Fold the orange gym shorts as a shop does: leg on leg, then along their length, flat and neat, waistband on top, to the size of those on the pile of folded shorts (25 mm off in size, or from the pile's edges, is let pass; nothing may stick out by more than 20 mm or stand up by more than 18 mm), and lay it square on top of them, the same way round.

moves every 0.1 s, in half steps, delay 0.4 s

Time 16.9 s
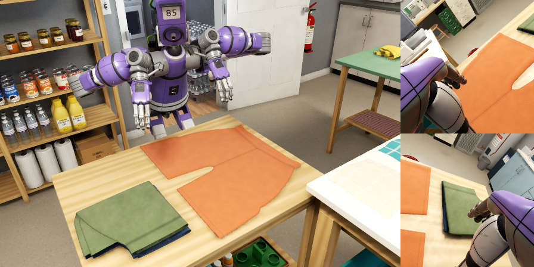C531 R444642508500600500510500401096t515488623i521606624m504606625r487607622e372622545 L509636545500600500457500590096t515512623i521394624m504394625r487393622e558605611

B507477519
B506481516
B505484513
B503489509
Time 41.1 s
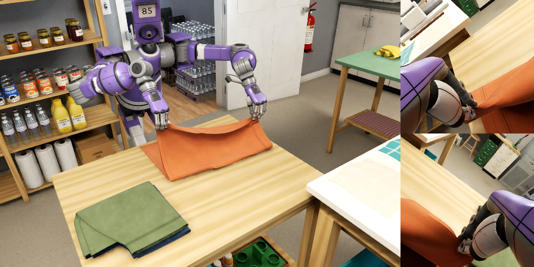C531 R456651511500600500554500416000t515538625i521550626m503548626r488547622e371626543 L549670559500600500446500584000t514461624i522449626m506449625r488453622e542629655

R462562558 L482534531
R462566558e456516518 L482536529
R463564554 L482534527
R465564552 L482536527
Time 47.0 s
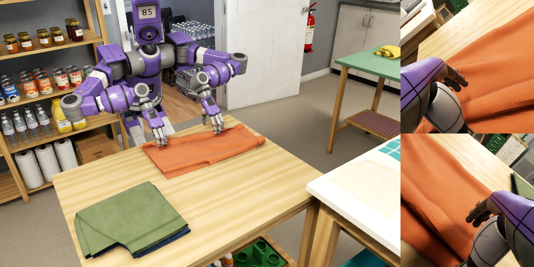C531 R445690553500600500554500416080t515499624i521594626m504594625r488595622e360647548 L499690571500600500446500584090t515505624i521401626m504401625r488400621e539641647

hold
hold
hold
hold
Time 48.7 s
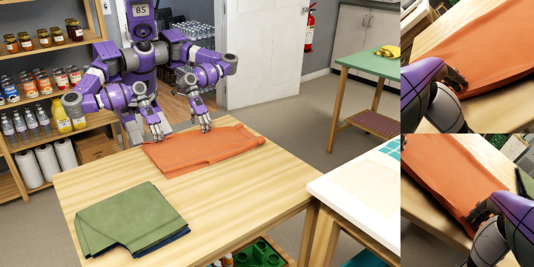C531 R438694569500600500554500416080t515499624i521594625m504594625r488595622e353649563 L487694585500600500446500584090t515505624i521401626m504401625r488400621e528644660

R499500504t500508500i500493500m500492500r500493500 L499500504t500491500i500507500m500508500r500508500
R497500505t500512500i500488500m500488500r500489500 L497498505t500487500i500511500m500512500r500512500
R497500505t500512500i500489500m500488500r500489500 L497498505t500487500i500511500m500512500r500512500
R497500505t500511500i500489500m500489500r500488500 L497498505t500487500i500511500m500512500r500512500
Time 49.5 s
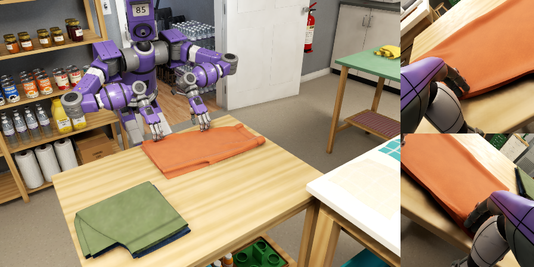C531 R437694570500600500554500416051t515513624i521580626m504579625r488581622e353649563 L486694586500600500446500584059t515489624i521415626m504416625r488416621e528644660

R500474500t499495501i500502500m500499500r499500500 L500474500t501484498i500508499m500506499r500506500
R502462498r500501500 L502464498t500500501i500502500m500501500r500501500
R501452496 L502454498t500502500i500499500r500498500
R503446495500498500500t500498500 L504450499500502500500
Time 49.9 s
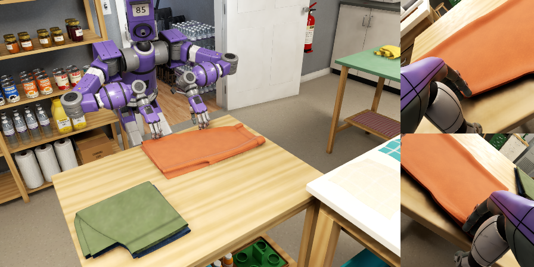C531 R437692570500600500554500416038t515521624i521574625m504575625r488575622e353649563 L486692587500600500446500584045t515483624i521424626m504424625r488424622e528643660

R505444493500496500500 L504446501500504500500t500502500e507468505
R506436489500494500500 L511434505500506500500e505460507
R506428485500492500500 L513426506500508500500e508458515
R507420481500488500500 L517420508500512500500e507458519
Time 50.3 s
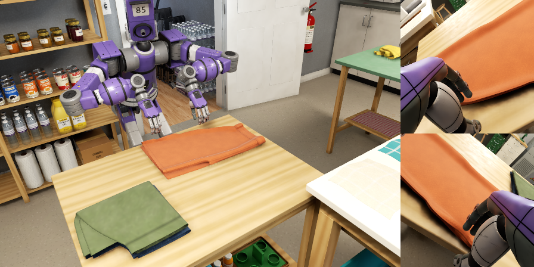C531 R437683570500600500554500416042t515519624i521575625m504575625r488576622e354645561 L486683587500600500446500584041t515481624i521425626m504425625r488425622e529639660

R511422476500486500500 L520424509500514500500e508458525
R512424472500486500500 L524426511500516500500e509464531
R514434472500484500500 L524434513500516500500
R514442470500482500500 L526442512500516500500
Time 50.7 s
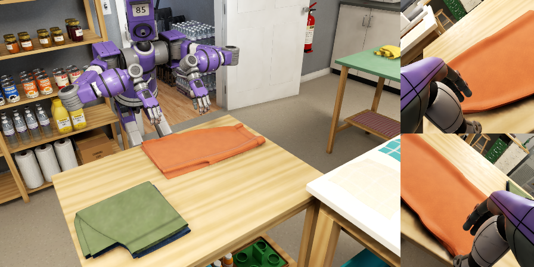C531 R438669567500600500559500419042t515518624i521576625m504575625r488576622e354638560 L489669588500600500451500587042t515482624i521425625m504425625r488424622e530631663

R514454470500482500500 L526454512502516500500
R512464472500486500500 L524466511500516500500
R509476478500488500500 L519474507500512500500
R506488487 L511486505
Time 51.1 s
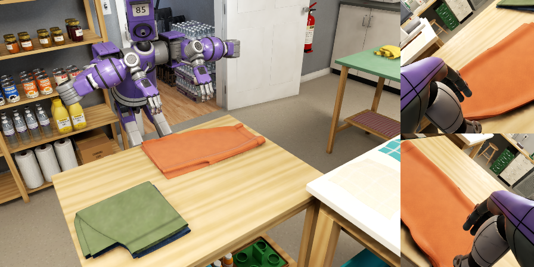C531 R441655561500600500568500427042t515518624i521576625m504575625r488576622e355632559 L494655590500600499461501592042t515481624i521425625m504425625r488424622e532625669

L504494501500502500500
hold
L500502500
hold
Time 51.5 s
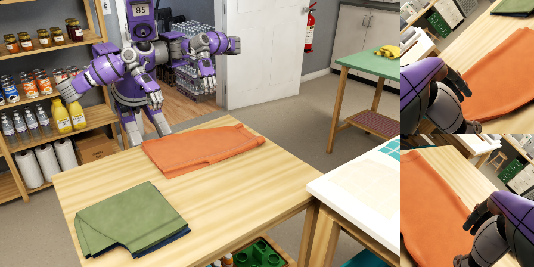C531 R443649557500600500574500433042t515518624i521576625m504575625r488576622e356630559 L498649592500600500469500595042t515481624i521425625m504425625r488424622e533623674

hold
hold
L500502500
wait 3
R506506483500502500500e500496500
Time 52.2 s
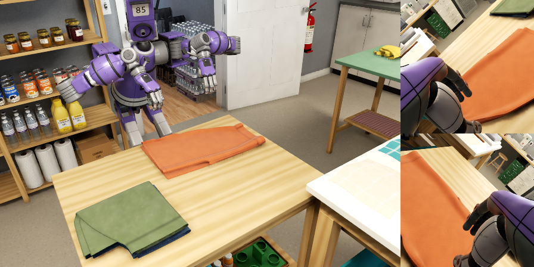C531 R443649557500600500574500433042t515518624i521576625m504575625r488576622e356630559 L498649592500600500469500595042t515481624i521425625m504425625r488424622e533624674

R511512464498506500500
R514520445498508498500
R517526439500508498500
R518532431498510498500
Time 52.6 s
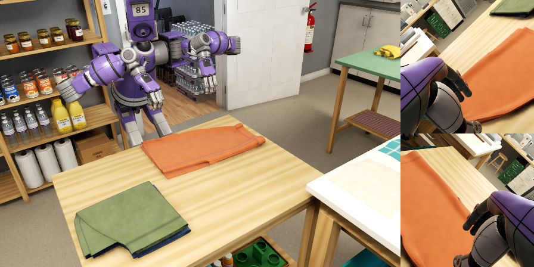C531 R443650556500600500574500432042t515518624i521576625m504575625r488576622e356630559 L498650592500600500469500595042t515481624i521425625m504425625r488424622e533624674

R521536424498512498500
R523540424498512498500
R523546422498512498500
R521552424498510498500e520516497
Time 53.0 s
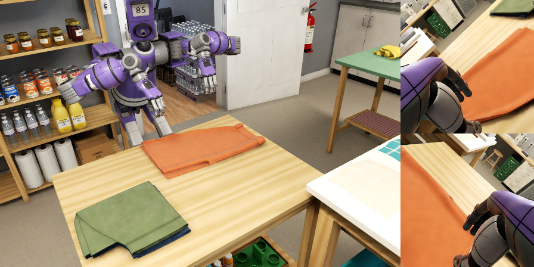C531 R447655543500600499569499428042t515518624i521576625m504575625r488576622e358632559 L498650592500600500469500595042t515481624i521425625m504425625r488424622e533624674

R520554426495510497500
R519556433495510497500
R519558437498510498500
R518560443498510498500
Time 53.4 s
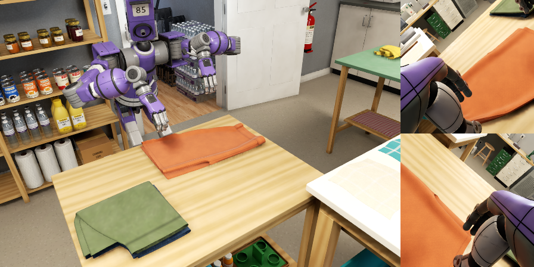C531 R451664527501600499564498423042t515518624i521576625m504575625r488576622e363636558 L498650592500600500469500595042t515481624i521425625m504425625r488424622e533624674

R515558449498508498500
R514554458498506498500
R511550462498506498500
R510544470
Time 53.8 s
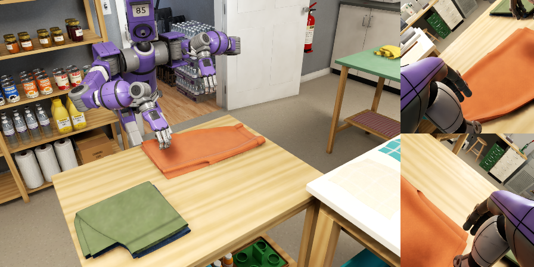C531 R455675514502600497558497419042t515518624i521576625m504575625r488576622e368641558 L498650592500600500469500595042t515481624i521425625m504425625r488424622e533624674

R507538477498504498500
R505520489
hold
R500500500
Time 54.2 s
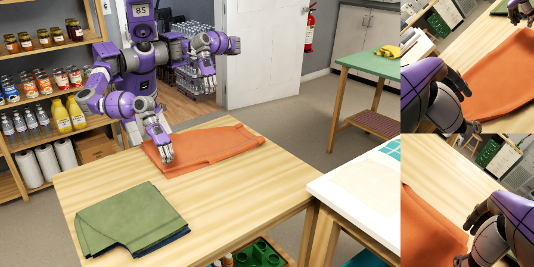C531 R457686506502600497555496416042t515518624i521576625m504575625r488576622e373645558 L498650592500600500469500595042t515481624i521425625m504425625r488424622e533624674

hold
R500502500
R500510500
R500520500
R500524500
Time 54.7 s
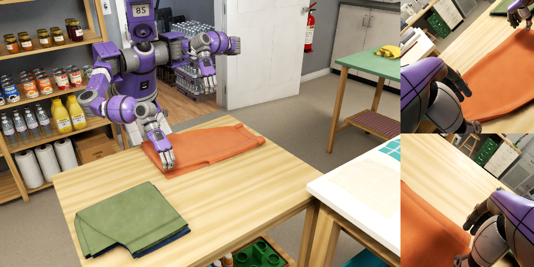C531 R458689505503600496554495416042t515518624i521576625m504575625r488576622e374646559 L498650592500600500469500595042t515481624i521425625m504425625r488424622e533624674

R500522500e500502502
R500518500
R500514500
R500512502
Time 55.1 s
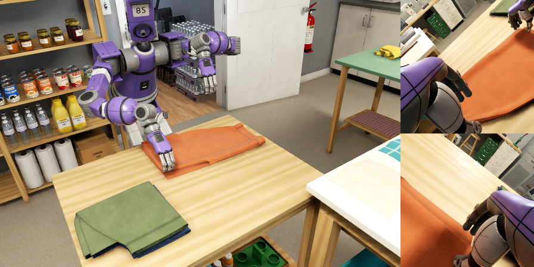C531 R458692505503600496554495416042t515518624i521576625m504575625r488576622e374648559 L498650592500600500469500595042t515481624i521425625m504425625r488424622e533624674

R500508500
hold
hold
hold
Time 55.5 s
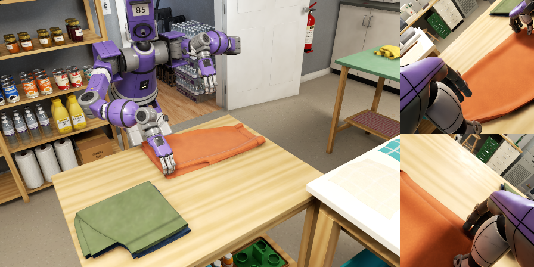C531 R458695505503600496554495416042t515518624i521576625m504575625r488576622e374648559 L498650592500600500469500595042t515481624i521425625m504425625r488424622e533624674

R500504498507500505500t501504500i500496500m500496500r500495500
R500506498511500508500
R500504500509500507500t500504500i500496500m500496500r500495500
R499502504t500504500i500496500m500496500r500495500
R497502505i500496500m500496500r500495500
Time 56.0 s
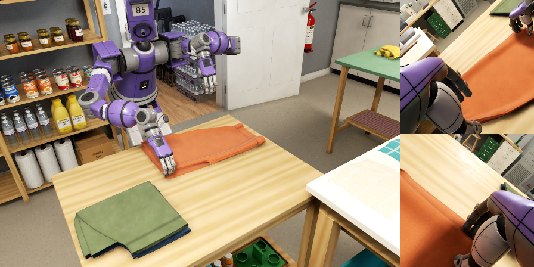C531 R458695505502600497554497416041t515519624i521575625m504574625r488575622e375648559 L498649592500600500469500595042t515481624i521425625m504425625r488424622e533624674

R497502505t501504500i500496500m500496500r500495500
R497502505t500504500i500496500m500496500r500495500
R497502507t500504500i500496500m500496500r500495500
R497500507t500504500i500496500m500496500r500494500
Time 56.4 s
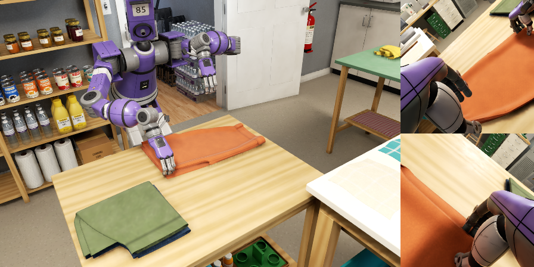C531 R457695505499600502554502416031t515523624i521569625m504569625r488568622e377648559 L498650592500600500469500595042t515481624i521425625m504425625r488424622e533624674

R497500505t501504500i500495500m500496500r500494500
R495502505t501504500i500495500m500495500r500494500
R495502505t501504500i500495500m500495500r500494500
R495500505t500504500i500495500m500495500r500494500
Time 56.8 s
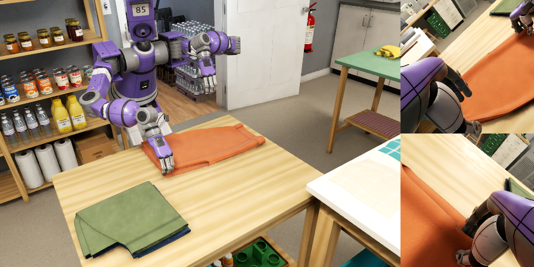C531 R457695507499600501554502416023t514527624i521565625m504564625r488561622e376648559 L498650592500600500469500595042t515481624i521425625m504425625r488424622e533624674

R497502505t500504500i500494500m500495500r500494499
R497502505t500505500i500494500m500495500r500494499
R497500507t500505500i500493500m500494500r500495500
Rt500506500i500493499m500494499
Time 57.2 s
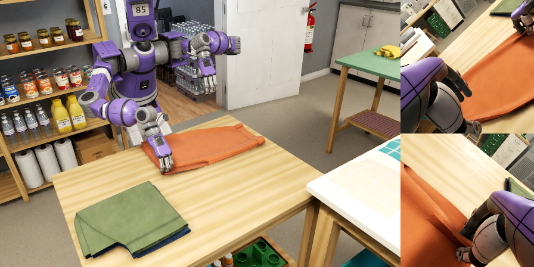C531 R456695508499600501554502416014t515531624i521560626m504559626r488554622e374648559 L498650592500600500469500595042t515481624i521425625m504425625r488424622e533624674

Rt500506500i500491498m500493499
Rt500502500m500493499
Rm500493499
Rt500509497m500497498
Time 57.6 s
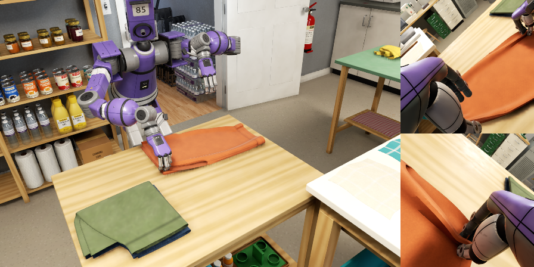C531 R455695509499600501554502416006t515534625i521554627m504555627r488548622e373648559 L498650592500600500469500595042t515481624i521425625m504425625r488424622e533624674

Rt500516495i499493497m500497497
Rt501521493i499490496m500496496
Rm500495497
hold
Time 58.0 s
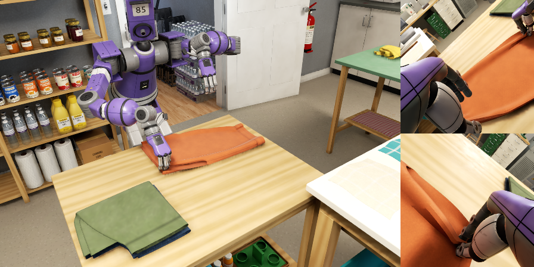C531 R455695509499600501554502416002t516533626i521550626m504551627r488547622e373648559 L498650592500600500469500595042t515481624i521425625m504425625r488424622e533624674

hold
R500496498t500519494
R500490498
R502484498
R504482497
R507482493
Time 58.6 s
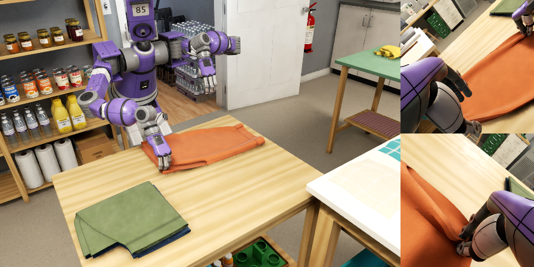C531 R455695509499600501554502416001t516536625i522551626m503552626r488547622e373648559 L498650592500600500469500595042t515481624i521425625m504425625r488424622e533624674

R511484490
R510488488
R508492489
R505496493
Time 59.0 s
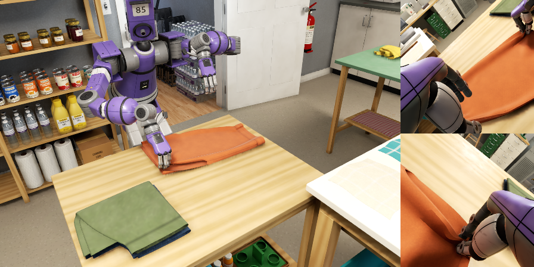C531 R456692508499600501554502416000t516536625i522551626m503552626r488547622e374647559 L498650592500600500469500595042t515481624i521425625m504425625r488424622e533624674

R504498497
hold
hold
R503502495498500498500
